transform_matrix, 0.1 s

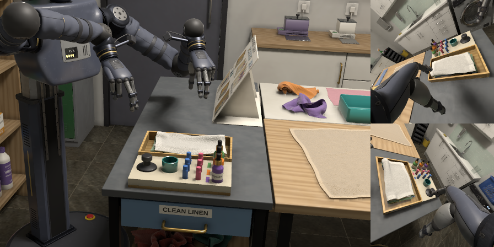R 430 -67 179, 4 2 -100, 97 -25 4, 96, tips 15 -12 123, 24 104 125, 6 106 125, -10 40 66, -21 39 59. L 513 195 174, 3 -7 -100, -85 52 -6, 96, tips 15 12 123, 24 -106 124, 6 -106 126, -10 -40 66, -22 -40 59. Base. Camera 1453 -1061 689, -57 73 -38, 78 63 4
right matrix: 0.246 0.968 0.044 0.430 0.969 -0.247 0.017 -0.067 0.027 0.038 -0.999 0.179; gripper: 0.096; thumb: 0.015 -0.012 0.123; index: 0.024 0.104 0.125; middle: 0.006 0.106 0.125; ring: -0.010 0.040 0.066; little: -0.021 0.039 0.059
left matrix: -0.523 -0.852 0.033 0.513 -0.852 0.520 -0.066 0.195 0.039 -0.063 -0.997 0.174; gripper: 0.096; thumb: 0.015 0.012 0.123; index: 0.024 -0.106 0.124; middle: 0.006 -0.106 0.126; ring: -0.010 -0.040 0.066; little: -0.022 -0.040 0.059
base: 0.000 0.000 0.000

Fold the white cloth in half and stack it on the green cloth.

right matrix: 0.131 0.991 0.025 0.419 0.991 -0.132 0.012 -0.089 0.015 0.023 -1.000 0.187; index: 0.024 0.106 0.125; middle: 0.006 0.107 0.125
left matrix: -0.434 -0.901 0.029 0.488 -0.901 0.432 -0.036 0.204 0.020 -0.042 -0.999 0.180; little: -0.021 -0.040 0.059
